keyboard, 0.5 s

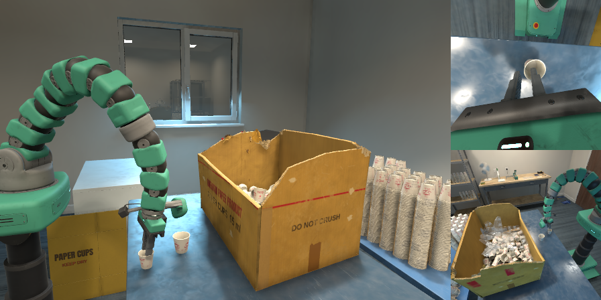R -244 468 832, -19 98 9, -56 -18 81, 20. Camera 544, 0 17 98, 100 -1 0

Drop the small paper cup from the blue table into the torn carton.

> a1 f27 w2
